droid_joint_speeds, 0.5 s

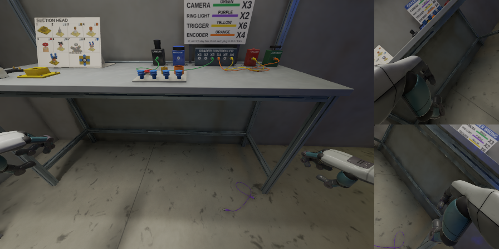R joints 94 105 -72 128 48 -12 30, 640 -469 618, 37 0 -93, 84 42 34, 16, tips 24 32 133, 26 84 135, 9 54 93. L joints 95 117 -68 129 102 -10 -21, 597 518 702, 40 3 -92, -83 43 -35, 16, tips 24 -32 134, 26 -84 135, 9 -54 93. Torso joints 105. Base. Camera 330 3 1045, 82 3 -57, 4 -100 0

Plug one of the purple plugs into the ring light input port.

[0.24, -0.45, -0.58, -0.12, -1.15, -0.36, 1.17, 0.86, 0.000, 0.000, 0.000, 0.000, 0.000, 0.000, 0.000, 0.000, 0.000, 0.00, 0.00, 0.00, 0.00, 0.00, 0.00, 0.00, 0.86, 0.000, 0.000, 0.000, 0.000, 0.000, 0.000, 0.000, 0.000, 0.000, 0.001, 0.000, 0.000, 0.000]
